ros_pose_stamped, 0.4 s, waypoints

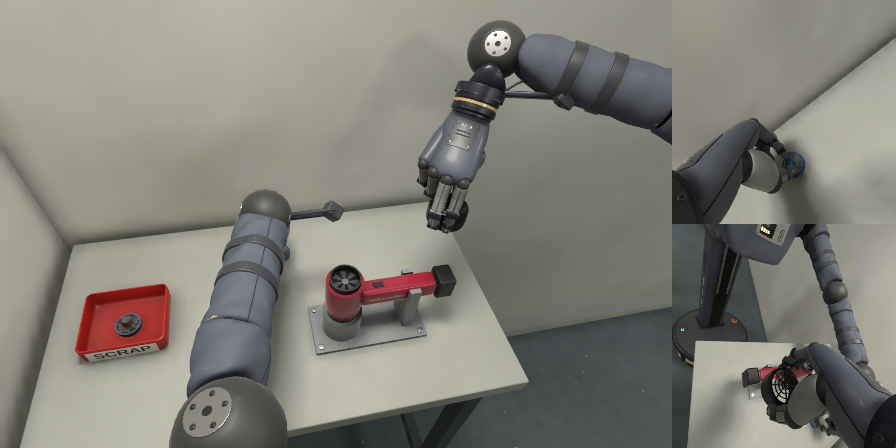R 520 -232 214, 0 0 -100, -47 88 0, 50, tips 16 14 124, 24 79 126, 6 80 125, -10 43 56, -22 41 51. L 735 -50 27, 1 0 -100, -92 40 -1, 0, tips 15 -36 124, 17 -58 125, 6 -44 69, -10 -40 61, -21 -39 55. Base. Camera 248 171 658, 55 -40 -73, -56 -83 4
right_pose: {position: {x: 0.5205, y: -0.2318, z: 0.2137}, orientation: {x: 0.243, y: -0.970, z: -0.001, w: 0.001}}
right_gripper: {position: 0.0502}
right_thumb: {thumb_x: 0.0158, thumb_y: 0.0141, thumb_z: 0.1244}
right_index: {index_x: 0.0236, index_y: 0.0790, index_z: 0.1257}
right_middle: {middle_x: 0.0059, middle_y: 0.0796, middle_z: 0.1252}
right_ring: {ring_x: -0.0098, ring_y: 0.0426, ring_z: 0.0560}
right_little: {little_x: -0.0218, little_y: 0.0414, little_z: 0.0513}
left_pose: {position: {x: 0.7352, y: -0.0504, z: 0.0269}, orientation: {x: -0.549, y: 0.836, z: -0.003, w: 0.001}}
left_gripper: {position: 0.0000}
left_thumb: {thumb_x: 0.0153, thumb_y: -0.0359, thumb_z: 0.1235}
left_index: {index_x: 0.0165, index_y: -0.0579, index_z: 0.1250}
left_middle: {middle_x: 0.0064, middle_y: -0.0436, middle_z: 0.0693}
left_ring: {ring_x: -0.0097, ring_y: -0.0399, ring_z: 0.0614}
left_little: {little_x: -0.0207, little_y: -0.0393, little_z: 0.0553}
base: {forward: 0.0000, left: 0.0000, turn_left: 0.000}

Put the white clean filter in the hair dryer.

right_pose: {position: {x: 0.5207, y: -0.2317, z: 0.2133}, orientation: {x: 0.245, y: -0.969, z: 0.000, w: 0.001}}
right_gripper: {position: 0.0361}
right_thumb: {thumb_x: 0.0169, thumb_y: 0.0382, thumb_z: 0.1195}
right_index: {index_x: 0.0225, index_y: 0.0680, index_z: 0.1244}
right_middle: {middle_x: 0.0059, middle_y: 0.0675, middle_z: 0.1221}
right_ring: {ring_x: -0.0099, ring_y: 0.0429, ring_z: 0.0559}
right_little: {little_x: -0.0213, little_y: 0.0413, little_z: 0.0514}
left_pose: {position: {x: 0.7354, y: -0.0505, z: 0.0366}, orientation: {x: -0.549, y: 0.836, z: 0.001, w: 0.001}}
left_gripper: {position: 0.0003}
left_thumb: {thumb_x: 0.0171, thumb_y: -0.0506, thumb_z: 0.1181}
left_index: {index_x: 0.0188, index_y: -0.0428, index_z: 0.1190}
left_middle: {middle_x: 0.0064, middle_y: -0.0436, middle_z: 0.0650}
left_ring: {ring_x: -0.0096, ring_y: -0.0409, ring_z: 0.0575}
left_little: {little_x: -0.0207, little_y: -0.0397, little_z: 0.0524}
base: {forward: 0.0006, left: 0.0000, turn_left: 0.001}
